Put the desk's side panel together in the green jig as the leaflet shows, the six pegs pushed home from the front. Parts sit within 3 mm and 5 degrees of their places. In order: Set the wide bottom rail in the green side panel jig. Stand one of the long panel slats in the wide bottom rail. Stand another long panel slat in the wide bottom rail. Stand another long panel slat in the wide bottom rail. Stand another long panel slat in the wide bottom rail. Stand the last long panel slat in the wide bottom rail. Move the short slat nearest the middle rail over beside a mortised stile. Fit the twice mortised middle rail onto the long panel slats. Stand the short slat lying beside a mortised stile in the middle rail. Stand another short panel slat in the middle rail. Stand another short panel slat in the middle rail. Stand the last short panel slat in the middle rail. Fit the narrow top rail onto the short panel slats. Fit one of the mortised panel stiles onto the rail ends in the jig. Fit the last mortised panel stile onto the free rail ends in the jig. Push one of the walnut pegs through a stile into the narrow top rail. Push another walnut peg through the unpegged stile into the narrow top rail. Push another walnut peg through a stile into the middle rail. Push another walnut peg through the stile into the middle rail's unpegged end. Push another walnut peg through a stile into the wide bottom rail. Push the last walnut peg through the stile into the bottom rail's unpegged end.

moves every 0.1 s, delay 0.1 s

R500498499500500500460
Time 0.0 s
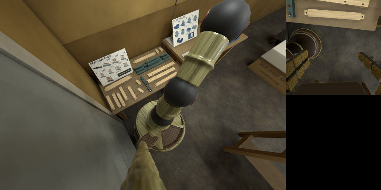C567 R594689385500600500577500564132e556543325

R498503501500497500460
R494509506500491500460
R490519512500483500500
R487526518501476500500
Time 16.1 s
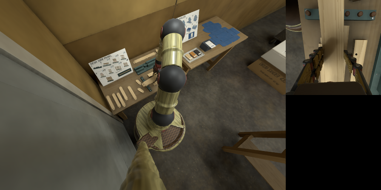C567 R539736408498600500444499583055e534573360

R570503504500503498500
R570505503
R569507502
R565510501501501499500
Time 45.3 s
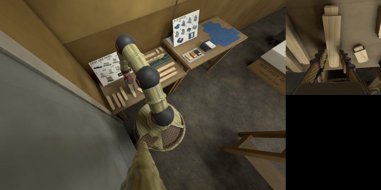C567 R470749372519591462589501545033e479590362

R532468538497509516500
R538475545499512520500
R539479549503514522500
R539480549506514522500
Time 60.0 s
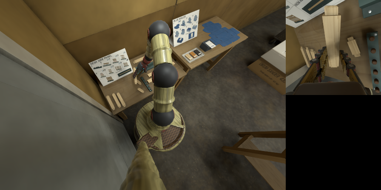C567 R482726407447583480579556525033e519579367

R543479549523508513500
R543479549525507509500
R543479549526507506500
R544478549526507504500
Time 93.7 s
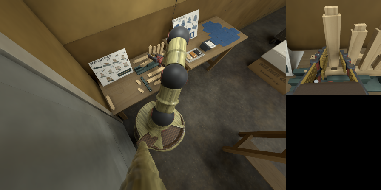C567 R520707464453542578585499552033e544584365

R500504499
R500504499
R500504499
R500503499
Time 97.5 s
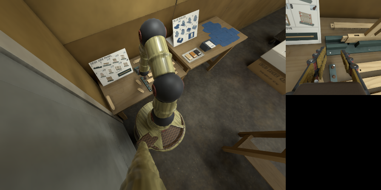C567 R488717418485577562589483543043e508564345

R450509449479497501500
R450509450479497499500
R457509456482498498500
R469505469487498498500
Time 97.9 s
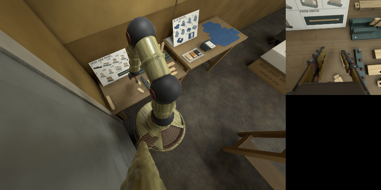C567 R468722397483591538587496549043e497561339

R480502480492499499500
R484501484494499499500
R484501485494499498500
R484501485494499498500
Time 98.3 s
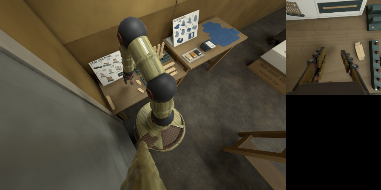C567 R459724387485596524587501550043e490560338

R484501486495499498500
R485502484495499498500
R486501484495499497500
R486501484495499497500
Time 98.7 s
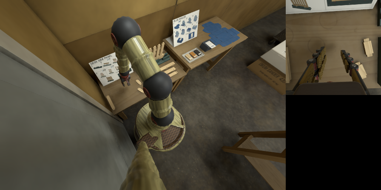C567 R453725382488598517586502551043e484560338

R486502485495499497500
R486502484494499497500
R487502485494499497500
R485502483494499497500
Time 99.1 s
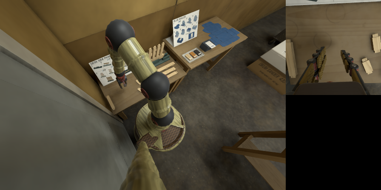C567 R447726375493599509585501552043e479561337

R475504472490499495500
R462506460486498493500
R454508452483497491500
R452509450482497491500
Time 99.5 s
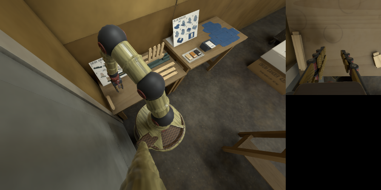C567 R436728364501600496584502554043e469565335

R454508451483499491500
R458508454484500491500
R465509461487502491500
R472511470490503492500
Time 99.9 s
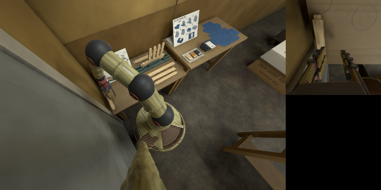C567 R418732344516595473583502555043e454577331

R483513482
R493513491497502499500
R500508497499501500500
hold
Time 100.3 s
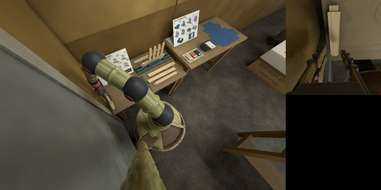C567 R409738335523591464585500553043e446588330

R501499500e489500508
hold
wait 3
R502499501
R502499502
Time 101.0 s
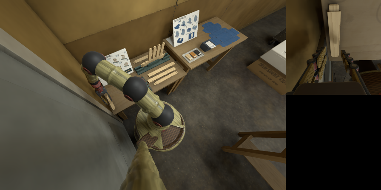C567 R409739335522591464585500553043e445589330

R502499501
hold
hold
R503507499
R505517498
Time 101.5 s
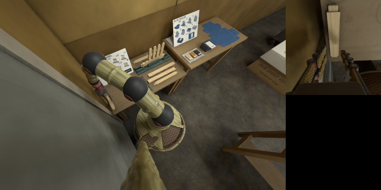C567 R409739336522591464585500553043e445589330

R506526497
R505526498
R504522498
R502514499
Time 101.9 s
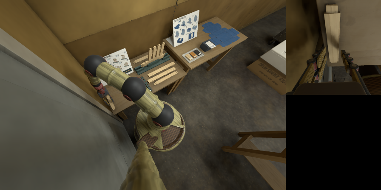C567 R411749335523590464585500553043e443596332

R501505499
hold
R502500500500501500500
R502500500500501500481
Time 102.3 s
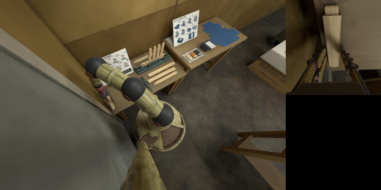C567 R411753335522591464585500553043e442599332

hold
hold
hold
hold
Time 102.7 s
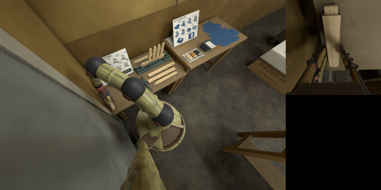C567 R411753335522591464585501552042e442599333

hold
hold
hold
hold
